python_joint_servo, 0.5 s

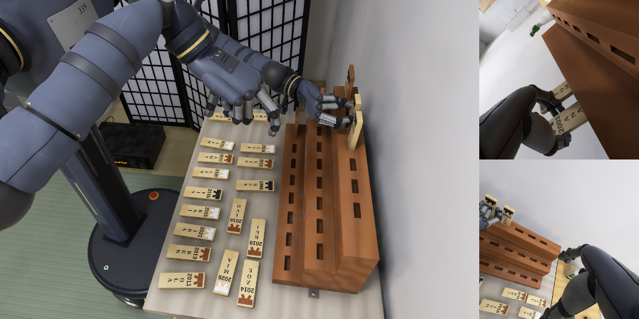R joints 90 37 -69 114 -118 98 -111, 540 -103 1205, 0 -1 -100, 100 0 0, 96, tips 15 -12 123, 24 105 124, 6 106 125, -10 40 67, -21 39 59. L joints 29 30 -38 90 -3 -11 -47, 715 170 1041, 98 20 -2, -20 98 1, 33, tips 15 -24 124, 23 -72 125, 6 -72 125, -10 -43 56, -22 -42 51. Torso joints 787. Base. Camera 708 -489 1585, -27 60 -76, 93 36 -5
right.servo_j([1.578, 0.652, -1.208, 1.982, -2.053, 1.707, -1.937])
right.gripper.move(0.096)
right.move_thumb(0.015, -0.012, 0.123)
right.move_index(0.024, 0.105, 0.124)
right.move_middle(0.006, 0.106, 0.125)
right.move_ring(-0.010, 0.040, 0.067)
right.move_little(-0.021, 0.039, 0.059)
left.servo_j([0.512, 0.523, -0.661, 1.580, -0.049, -0.192, -0.826])
left.gripper.move(0.033)
left.move_thumb(0.015, -0.024, 0.124)
left.move_index(0.023, -0.072, 0.125)
left.move_middle(0.006, -0.072, 0.125)
left.move_ring(-0.010, -0.043, 0.056)
left.move_little(-0.022, -0.042, 0.051)
torso.move(0.787)
base.move(0.000, 0.000, 0.000)

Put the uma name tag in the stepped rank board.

right.servo_j([1.579, 0.651, -1.208, 1.983, -2.053, 1.708, -1.936])
right.move_middle(0.005, 0.106, 0.125)
right.move_ring(-0.010, 0.040, 0.066)
left.servo_j([0.523, 0.598, -0.710, 1.685, 0.034, -0.310, -0.778])
left.gripper.move(0.045)
left.move_thumb(0.015, -0.017, 0.124)
left.move_index(0.023, -0.076, 0.125)
left.move_middle(0.006, -0.076, 0.125)
left.move_ring(-0.010, -0.041, 0.062)
left.move_little(-0.021, -0.039, 0.055)
